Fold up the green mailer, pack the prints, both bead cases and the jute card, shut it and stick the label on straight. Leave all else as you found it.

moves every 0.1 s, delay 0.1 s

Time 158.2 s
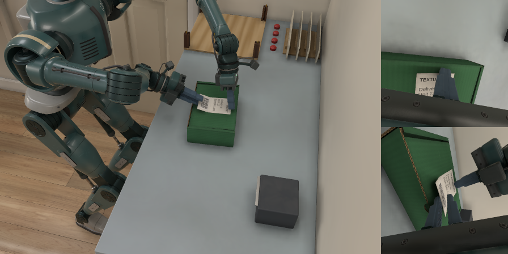C546 R506729500590542488542409494012e455664443 L534730492514592463479466408000e499662579

R489491501
R500489500501500502500
R515489498501500505500
R527494496501501507500
R533501495502500508500
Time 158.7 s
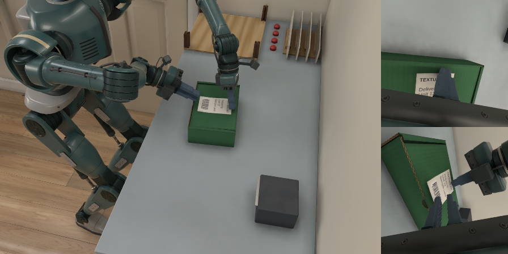C546 R506724500588546487546411494012e453660441 L534730492514592463479467408000e499662579

R532507494501500506500
R527512495500500503500e502502502
R517514498
R508513499
R502511499
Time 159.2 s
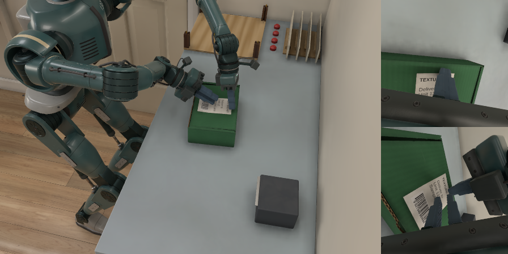C546 R519728498584553487552415493012e454662442 L534730492514592463479466408000e499662579

R500509500
R493508501
R484508502
R476509503
R472509504
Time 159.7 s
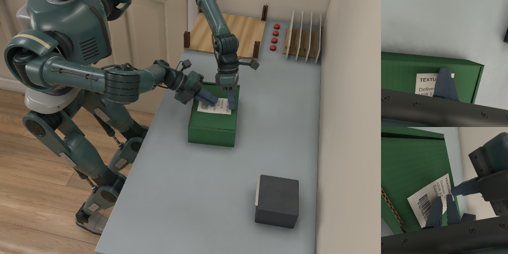C546 R517729498586550487550413493010e454663442 L534730492514592463479467408000e499662579

R471509504
R473509504501500504500
R481509503
hold
hold
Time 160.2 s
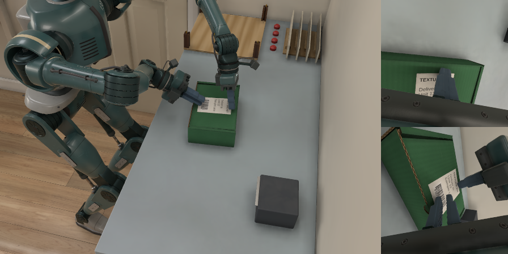C546 R508730500586550487549413493010e454664441 L534730492514592463479467408000e499662579

R493508501
R494506501501500504540 L503504501500500499540
R496495499500500502500e498491498 L501495501500500500540
R497484494e493482492 L499484505500500500540
R490477475501500508500e478474474 L493477522500500500540
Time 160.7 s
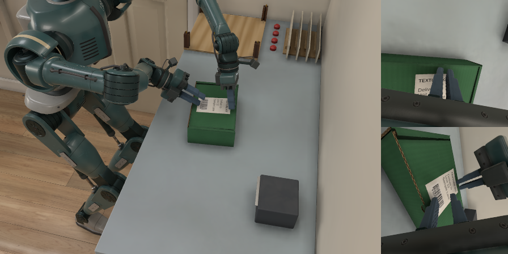C546 R507727498585551487550414493034e453661440 L534727493513592463479466408016e499660581

R482472457502500513500e459465453 L487473538500500500534
R476472448503500516500e445464448 L484473547
R475473447503500517500 L484475550
R475472447503500517500 L484475550500500500500
R476474451503499516500 L483475550
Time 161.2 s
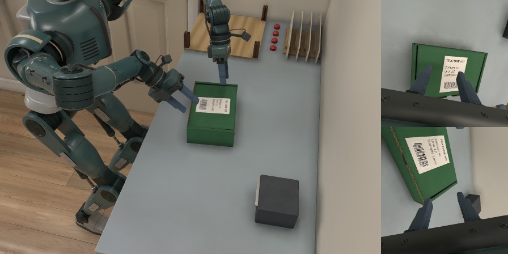C546 R496711472568573490572431489050e424645416 L526713517514592463480466408050e493651607

R485484470502499510500 L483475550
R495495490500500504500 L485477547501500500500
L491486530
L496496511
hold
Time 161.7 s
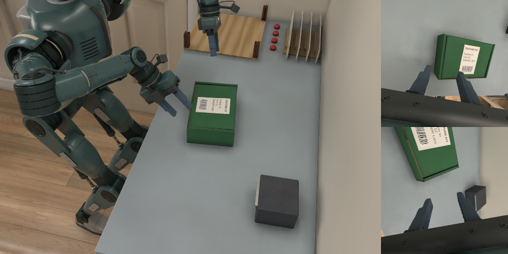C546 R492707464561579491578438489050e414644411 L520704535515592463480466408050e485650625

hold
L500500500
hold
hold
hold
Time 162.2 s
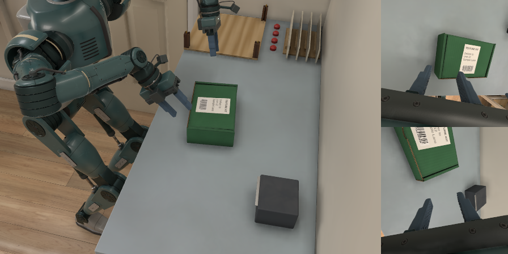C546 R492707464561579491578438489050e414644411 L520704535514592464480467408050e485650625

hold
hold
hold
hold
hold
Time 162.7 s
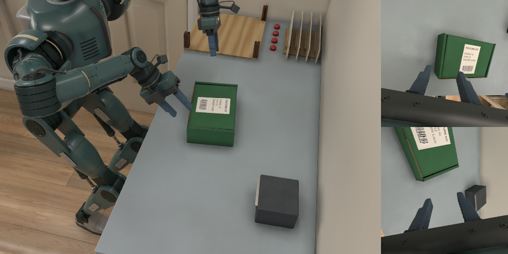C546 R492707464561579491578438489050e414644411 L520704535514592464480467408050e485650625

done
